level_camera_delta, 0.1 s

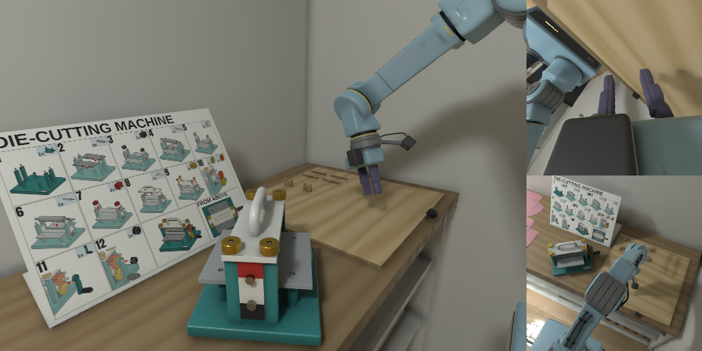R 242 244 616, 17 91 -37, -18 40 90, 33. Base. Camera 336, -1 32 95, 100 3 0

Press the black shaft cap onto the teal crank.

R539505507517521486500
